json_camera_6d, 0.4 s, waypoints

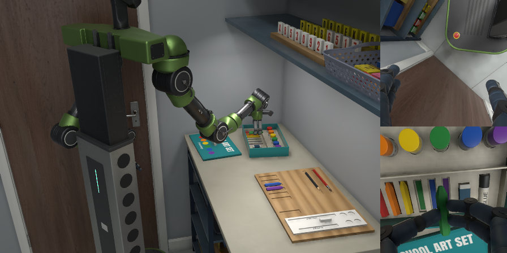R 352 35 2156, 4 92 39, 2 39 -92, 7, tips 0 -12 128, 12 12 131, -12 12 131. L -326 260 2121, 19 82 53, -67 50 -54, 126, tips 0 75 145, 12 -74 147, -12 -74 147. Base. Camera 1857, -4 -91 -41
{"right": {"position": [0.352, 0.035, 2.156], "rotation": [0.999, -0.039, 0.001, 0.017, 0.392, -0.920], "gripper": 0.007, "thumb": [0.000, -0.012, 0.128], "index": [0.012, 0.012, 0.131], "middle": [-0.012, 0.012, 0.131]}, "left": {"position": [-0.326, 0.260, 2.121], "rotation": [0.716, 0.257, -0.649, -0.672, 0.504, -0.542], "gripper": 0.126, "thumb": [0.000, 0.075, 0.145], "index": [0.012, -0.074, 0.147], "middle": [-0.012, -0.074, 0.147]}, "base": [0.000, 0.000, 0.000]}

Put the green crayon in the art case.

{"right": {"position": [0.352, 0.024, 2.207], "rotation": [0.999, -0.037, -0.013, 0.003, 0.407, -0.913], "gripper": 0.000, "thumb": [0.000, -0.009, 0.127], "index": [0.012, 0.010, 0.129], "middle": [-0.012, 0.010, 0.129]}, "left": {"position": [-0.326, 0.260, 2.122], "rotation": [0.716, 0.257, -0.649, -0.672, 0.505, -0.541], "gripper": 0.126, "thumb": [0.000, 0.075, 0.145], "index": [0.012, -0.074, 0.147], "middle": [-0.012, -0.074, 0.147]}, "base": [0.000, 0.000, 0.000]}
